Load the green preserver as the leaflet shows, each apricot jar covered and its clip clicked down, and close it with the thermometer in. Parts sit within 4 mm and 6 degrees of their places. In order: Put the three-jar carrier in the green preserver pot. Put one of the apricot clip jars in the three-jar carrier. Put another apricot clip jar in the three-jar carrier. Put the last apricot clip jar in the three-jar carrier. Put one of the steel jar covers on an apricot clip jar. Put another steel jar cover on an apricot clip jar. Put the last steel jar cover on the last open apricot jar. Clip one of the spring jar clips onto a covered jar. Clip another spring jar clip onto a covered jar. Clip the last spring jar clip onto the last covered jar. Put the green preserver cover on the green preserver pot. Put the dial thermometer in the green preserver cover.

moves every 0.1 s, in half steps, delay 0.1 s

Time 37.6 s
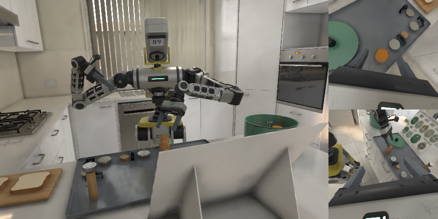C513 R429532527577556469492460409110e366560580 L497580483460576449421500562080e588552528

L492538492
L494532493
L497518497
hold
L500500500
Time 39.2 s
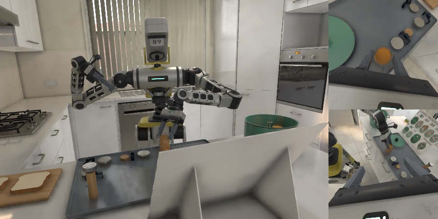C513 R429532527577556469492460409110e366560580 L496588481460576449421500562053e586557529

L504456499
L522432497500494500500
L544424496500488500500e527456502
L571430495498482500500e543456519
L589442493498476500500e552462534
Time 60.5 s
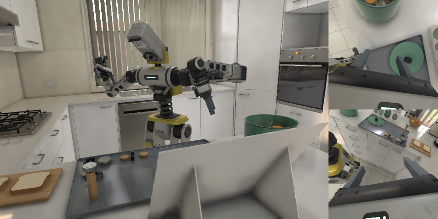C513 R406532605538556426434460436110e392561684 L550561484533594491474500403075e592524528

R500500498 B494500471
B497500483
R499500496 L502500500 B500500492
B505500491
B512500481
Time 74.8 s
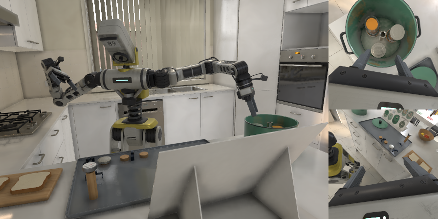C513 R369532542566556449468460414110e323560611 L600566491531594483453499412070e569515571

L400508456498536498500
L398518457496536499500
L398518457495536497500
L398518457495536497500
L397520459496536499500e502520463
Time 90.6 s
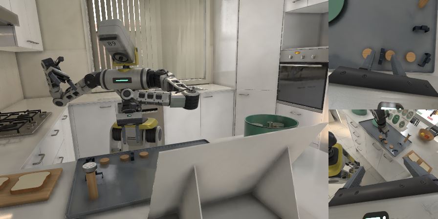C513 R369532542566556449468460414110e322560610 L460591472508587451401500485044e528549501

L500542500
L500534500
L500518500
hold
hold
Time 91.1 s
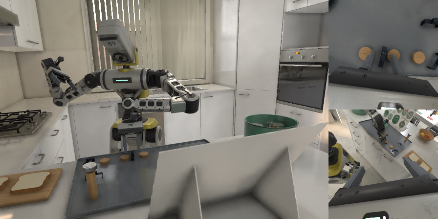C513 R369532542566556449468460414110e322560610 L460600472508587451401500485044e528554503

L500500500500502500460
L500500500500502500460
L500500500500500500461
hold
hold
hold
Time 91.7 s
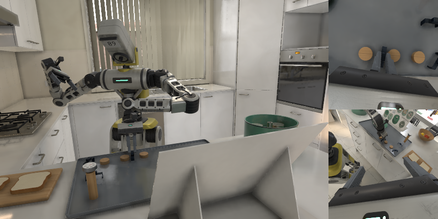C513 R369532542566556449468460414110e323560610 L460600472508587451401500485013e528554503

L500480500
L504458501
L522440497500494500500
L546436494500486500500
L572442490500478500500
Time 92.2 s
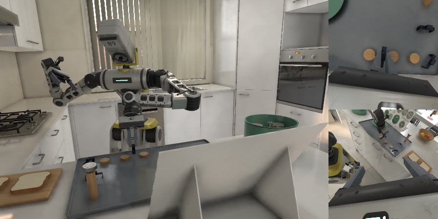C513 R369532542566556449468460414110e323560610 L463591471509587451402500482013e530550503

L592456488500474500500
L601464486500472500500e566466539
L603466485500470500500e565464543
L602466488500470500500
L602466488500472498500
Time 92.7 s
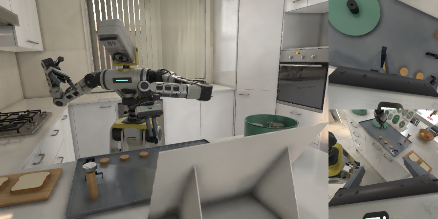C513 R369532542566556449468460414110e323560610 L488580468520587454409499459013e545542511

L602468490500472498500
L603468492500470500500
L604470498500470500500
L605472501500470500500
L604472506500470500500
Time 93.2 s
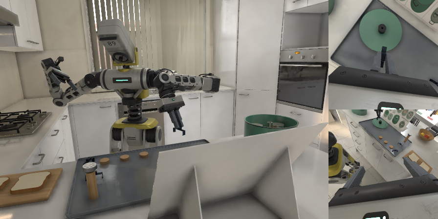C513 R369532542566556449468460414110e323561610 L516571466531587461423499436013e558535525

L603474512500468498500
L604478518500468498500
L603482522500470500500
L604482526500470500500
L603484531500470500500
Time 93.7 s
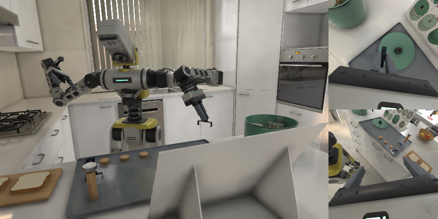C513 R369532542566556449468460414110e323561610 L544565471541587472444499417013e565529540

L600488535500470500500
L599490540500470500500
L597492542500470498500e510488553
L596492544500472498500e507494550
L596492546500472500500e504492544
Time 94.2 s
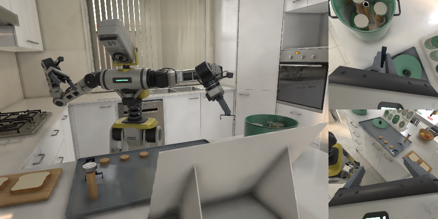C513 R369532542566556449468460414110e323560610 L570562481547587484469499405013e569524555

L597494548502472500500e501486543
L590494546502472500500e500486537
L580494540500476498500e500492527
L564494531500480498500
L546496523500486500500
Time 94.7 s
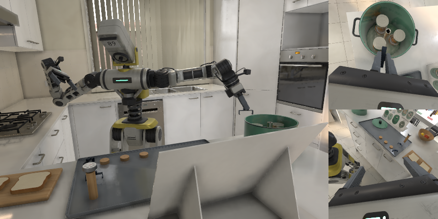C513 R369532542566556449468460414110e322560610 L594561492550587496493500400013e570522566

L525498511500492500500
hold
L500500500
hold
L502500500
L520504498
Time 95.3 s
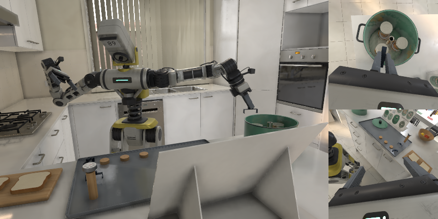C513 R369532542566556449468460414110e323560611 L598560495550587498498499400013e570521567

L538512498
L537534500
L524552499
L512562499
L504560499
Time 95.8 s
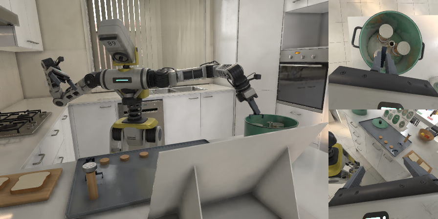C513 R369532542566556449468460414110e323560611 L606569494550587499498500400013e570521567

L500548500
L500534500
L498528500
L498526500502500500500
L500524500
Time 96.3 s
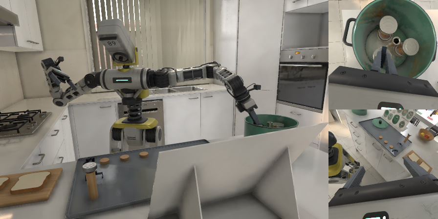C513 R369532542566556449468460414110e323560611 L606579494550586499498500400013e570521566

L500532500
L500534500
hold
hold
hold
L498520500e500508502
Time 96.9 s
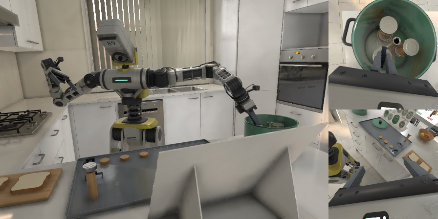C513 R368533542566555449467460414110e323561611 L606580494553585498498499400013e570521565

L498508500e500508502
L498496498
L498488500
L498486500
hold
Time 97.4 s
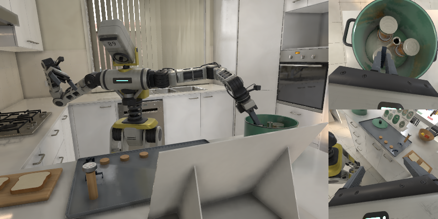C513 R369532542566556449468460414110e322561610 L606579494551586500498501400013e570522566

L498494498
hold
L498498498
L496504499498502502500
L495508497497502505517
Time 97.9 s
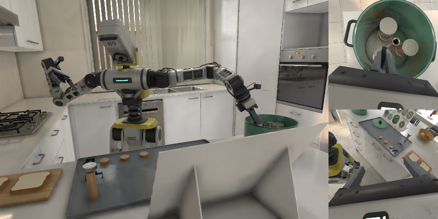C513 R369532542566556449468460414110e322560610 L606578494551586500498501400013e570522566

L495506497
hold
hold
L502498502
L500480502
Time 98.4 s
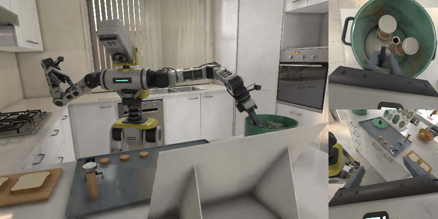C513 R369532542566556449468460414110e322560610 L605579494549587498497499400030e570522566

L496456499
L478438493500506500500
L456432485500512498500
L429454475500520498500
L406484465500528498500
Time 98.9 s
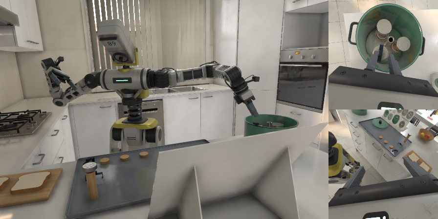C513 R369532542566556449468460414110e322560610 L601567492549587495493499400030e570521567

L395506462500530498500e502514479
L393512462499530496500
L395514462499530496500
L393516462500530498500
L393514462498530498500
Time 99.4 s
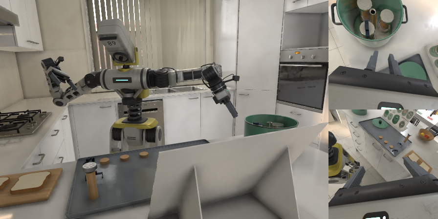C513 R369532542566556449468460414110e323560611 L574567483549585482467499406030e570523561

L393514462498532498500
L394514466500532498500
L393514468500530498500
L391514469498530498500
L389514471498530498500
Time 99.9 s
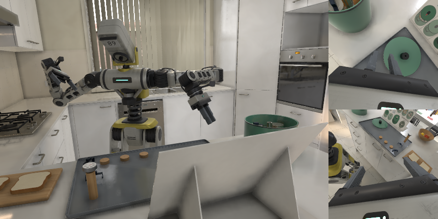C513 R369532542566556449468460414110e323560611 L546571473543584467441499419030e568527547

L388514476498532498500
L389514479498532498514
L388514484498532498500
L386514486498530498500
L387514488498530498500e452520431
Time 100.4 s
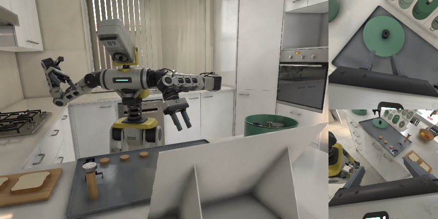C513 R369532542566556449468460414110e323560611 L516574467534582454421499439044e560535528

L387514490498532498500e449518435
L386512494498532498500
L385514499498532500500
L386514503498530500500
L386514505498530500500
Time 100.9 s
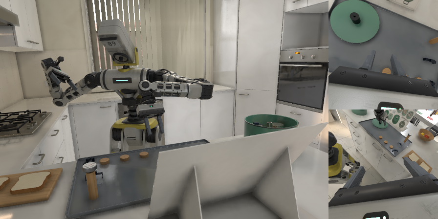C513 R369532542566556449468460414110e322560610 L485578465520581445407499464044e544541510

L387514507496530499500
L386514511496532499500
L386514513498532500500e425510465
L386514513498530500500
L386514511496530501500
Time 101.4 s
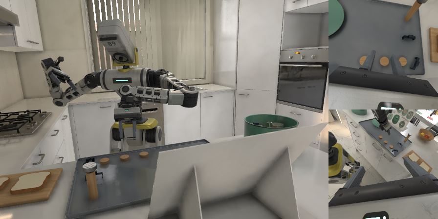C513 R369532542566556449468460414110e322560610 L455582467504579439400499492044e524546499

L386512513496530501500
L392512513498530500500
L402512511498528500500
L422508509498522500500
L444506506498516500500
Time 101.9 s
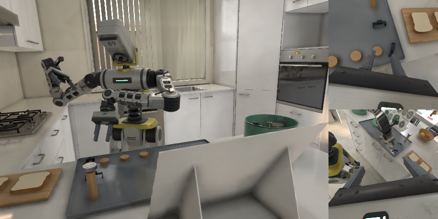C513 R369532542566556449468460414110e322560610 L426585470488578439402500518044e503549494

L470502503
L490500502
hold
hold
L499514488498500500500
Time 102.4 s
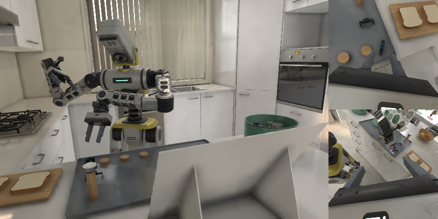C513 R369532542566556449468460414110e322560610 L418586472484577439403500525044e498549494

L497528478
L496538472
L495540470
L493538469498500500500
L494534471
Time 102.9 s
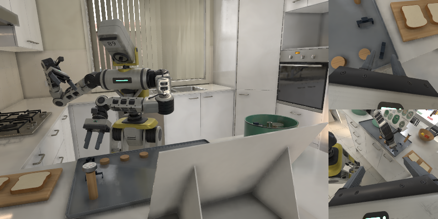C513 R369532542566556449468460414110e322560610 L417593466484577438403500525044e498552495

L494530475
L495526479e496502501
L495514487
hold
L500500500
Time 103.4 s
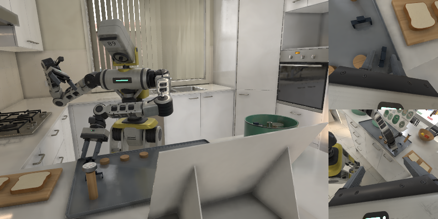C513 R369532542566556449468460414110e322560610 L416600460484576438403500525044e497554495

L502500502500500500460
L502500500500500500460
L500500500500500500468
hold
hold
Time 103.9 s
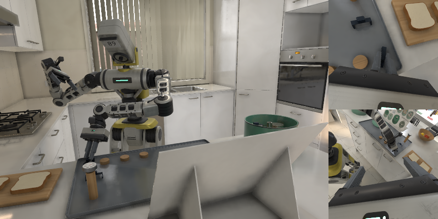C513 R369532542566556449468460414110e322560610 L416600460484576438403500525013e497554495

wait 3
L502478500
L506454501
L531438499500492500500
L560438501500484500500
L588450501500478500500
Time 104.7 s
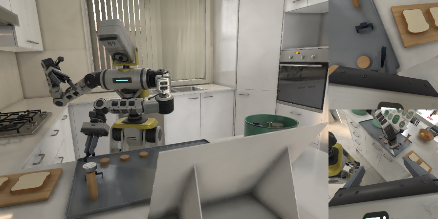C513 R369532542566556449468460414110e323560610 L418592460485576437403500523013e499550494

L605464501500474500500
L613472500500472500500
L615476501502470498500
L617476503502470498500e576480520
L617474503500470500500e577476526
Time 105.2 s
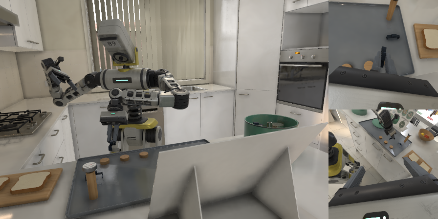C513 R369532542566556449468460414110e323561610 L445582460499576435400500501013e517546496

L615474503500470500500
L615476503500470500500
L615476503500470500500
L616476505502470498500
L614476508502470498500
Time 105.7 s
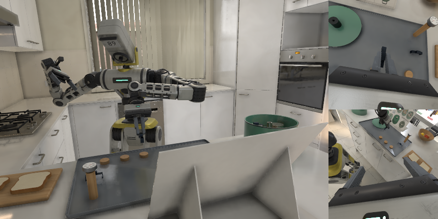C513 R369532542566556449468460414110e323561610 L476575461516576437403499474013e538541505

L614478508500472500500
L615480510500472500500
L613480512500470500500
L614482514500470500500
L614484516500470498500
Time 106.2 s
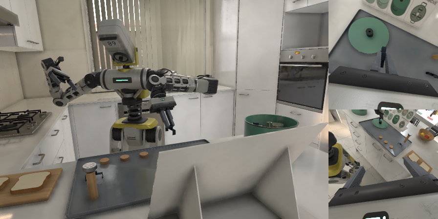C513 R369532542566556449468460414110e323561610 L506569464532577444414499449013e555536521

L615484518500472498500
L615484518500472500500
L615486518500470500500
L613488520502470500500
L611490523502472500500
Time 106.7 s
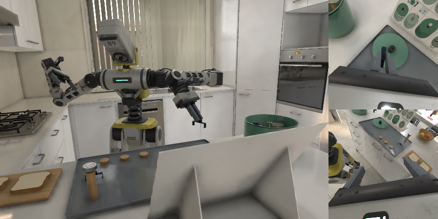C513 R369532542566556449468460414110e323561610 L537565468546576455430499428013e566529540

L612490524500472500500
L612490526500472500500e512488557
L612492526500470500500e509494549
L613494528500470498500e505494542
L611496529500472498500
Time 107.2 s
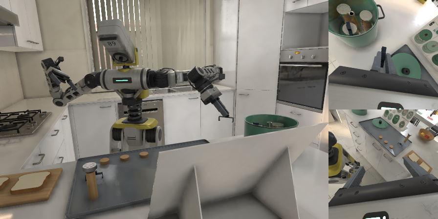C513 R369533542566556449468460414110e322561610 L567563475556577469452500412013e569525556

L611494529500472498500
L611494529500472500500
L611494529500472500500
L609494529500472498500
L603494529500472498500
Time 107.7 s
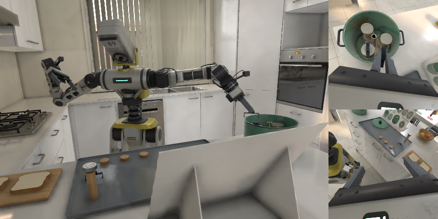C513 R369532542566556449468460414110e322561610 L597561482562577485476500403013e570523563

L593496524500474500500
L576498520500480500500
L554498513500486498500
L528498506
hold
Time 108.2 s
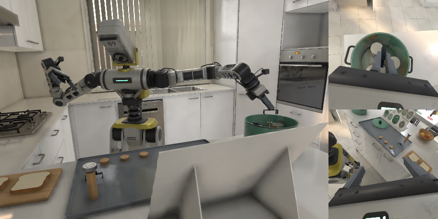C513 R369532542566556449468460414110e322561610 L619560489564577498497500400013e570523560

hold
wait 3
L498500498
hold
hold
hold
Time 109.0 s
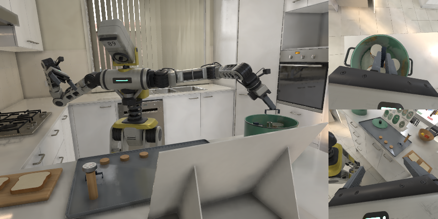C513 R369532542566556449468460414110e322560610 L620560489565576498497500400013e570523560

L518500508e502508500
L534502517
L542514524
L540530522500500500500
L528546514
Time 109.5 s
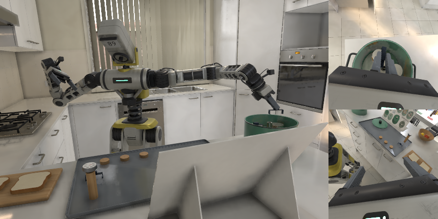C513 R369532542566556449468460414110e322560610 L627562492564576498497500400013e570524562

L511556506
L500556502
L498548500
L500536498
L500526498
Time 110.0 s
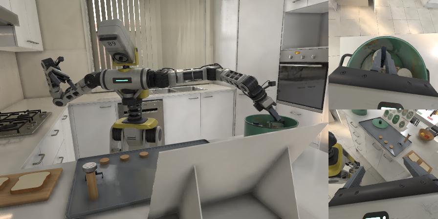C513 R369532542566556449468460414110e322561610 L630576494564576499498500400013e570524562

L500522500
L500522502
L500524500
L500532498
L500532498
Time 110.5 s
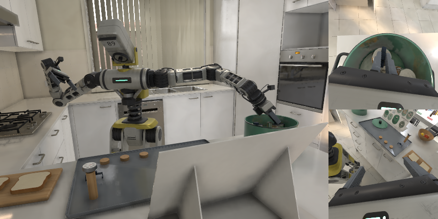C513 R368533542566555449467460414110e322560610 L630579494566575498498499400013e570524561

hold
hold
L500520498
L500508498
L500498498
L498488498501500504500
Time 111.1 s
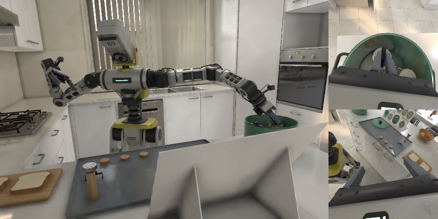C513 R368533542566556449468460414110e323561610 L630579494565576498498500400013e570524561

L498486498
hold
hold
hold
L498504498
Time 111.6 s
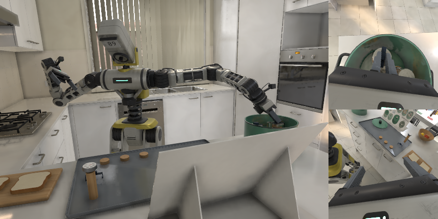C513 R369532542566556449468460414110e322560610 L630578494564577499498501400013e570524561

L498508498498502500517
L498506498
hold
hold
L500498502
L498480500
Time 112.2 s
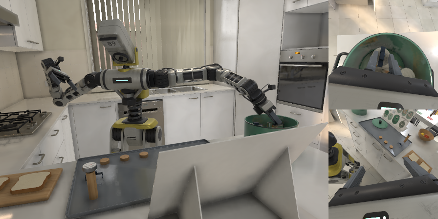C513 R369532542566556449468460414110e322560610 L629579493564577498497500400030e570523561

L494460499
L472446494500504500500e501502514
L448444485500510500500
L422460478500514500500
L404478474500516500500
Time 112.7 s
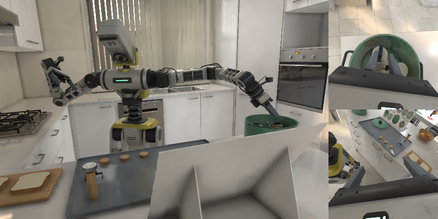C513 R369532542566556449468460414110e322560610 L623569492564577495493499400030e570523564

L395488472500518500500
L394490472500520500500
L394490472500520502500
L393492470500518502500
L393492470500518500500
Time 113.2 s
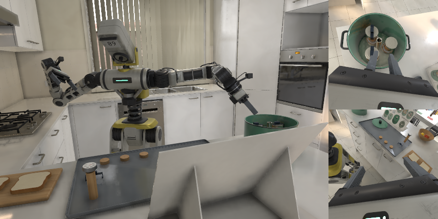C513 R369532542566556449468460414110e322560610 L596564485562577485477499403030e570522565

L393492470500520500500
L394492472502520502500
L394492472502518502500
L393494470500518500500
L393498470500520500500
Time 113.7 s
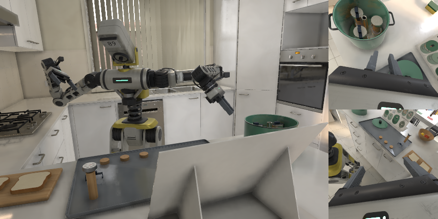C513 R369532542566556449468460414110e322560610 L568561477559577475460500408030e569525555

L394500472500520500500
L394500472500518500500
L394504472500518500500
L393506470500520502522e466516421
L394508472500520502500e461512425
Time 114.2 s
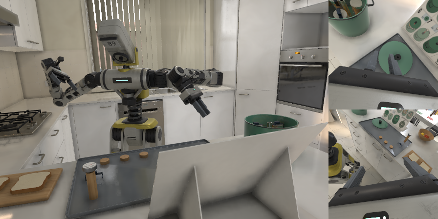C513 R369532542566556449468460414110e322560610 L539561470554577464445500417030e564531536

L394510472500520500500e452516422
L394514472500520500500e444522424
L394516472500518500500e443508429
L394518474500518500500e440490433
L394518472500520500500e437476438
